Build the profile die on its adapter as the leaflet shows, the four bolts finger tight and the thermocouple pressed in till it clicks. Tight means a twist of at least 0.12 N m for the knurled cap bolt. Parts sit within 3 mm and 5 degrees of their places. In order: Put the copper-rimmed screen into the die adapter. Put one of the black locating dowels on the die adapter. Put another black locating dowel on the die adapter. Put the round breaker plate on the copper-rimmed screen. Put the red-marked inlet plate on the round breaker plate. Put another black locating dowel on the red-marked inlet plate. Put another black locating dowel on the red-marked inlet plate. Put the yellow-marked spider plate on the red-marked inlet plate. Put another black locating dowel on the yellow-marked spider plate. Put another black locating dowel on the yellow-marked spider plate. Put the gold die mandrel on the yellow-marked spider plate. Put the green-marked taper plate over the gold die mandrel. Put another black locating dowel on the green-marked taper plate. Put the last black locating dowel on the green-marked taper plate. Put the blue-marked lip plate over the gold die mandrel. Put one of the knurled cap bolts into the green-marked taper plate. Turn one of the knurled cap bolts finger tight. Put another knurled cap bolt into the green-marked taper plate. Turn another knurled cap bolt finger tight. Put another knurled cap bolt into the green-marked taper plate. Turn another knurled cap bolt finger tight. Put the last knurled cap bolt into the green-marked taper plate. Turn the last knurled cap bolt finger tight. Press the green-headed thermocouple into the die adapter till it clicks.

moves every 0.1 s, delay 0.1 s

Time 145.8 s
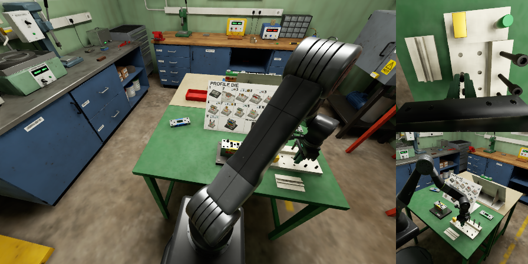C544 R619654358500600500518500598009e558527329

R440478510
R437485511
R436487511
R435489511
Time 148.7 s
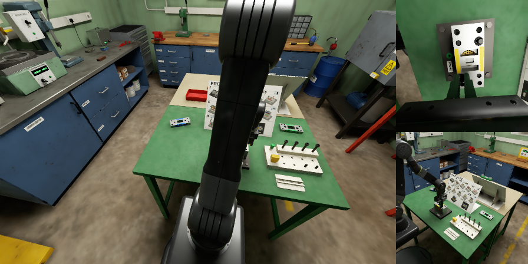C544 R554643370500600500518500598009e521512323

hold
hold
R500500500
hold
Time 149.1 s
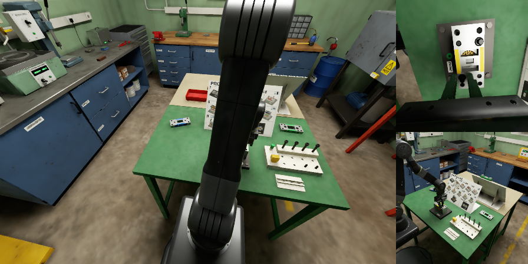C544 R554644370500600500518500598023e521512323

hold
hold
R503492499500500500512
R509484498
R525482495
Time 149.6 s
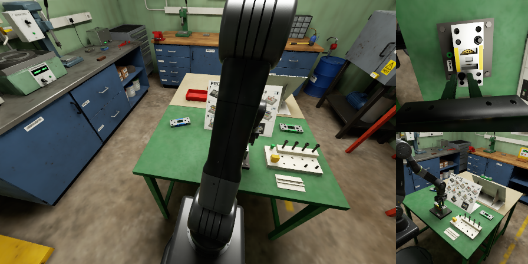C544 R555641370500600500518500598023e521512322

R541484492
R551490492
R553497491
R550504491
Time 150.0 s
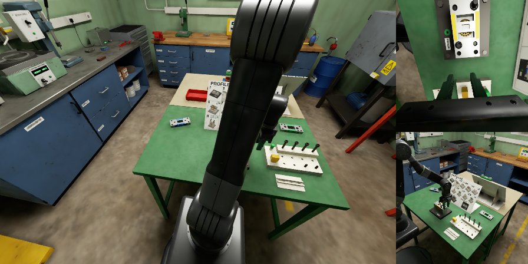C544 R573636367500600500518500598035e526512320

R546510492
R538518494
R530524495
R518528497
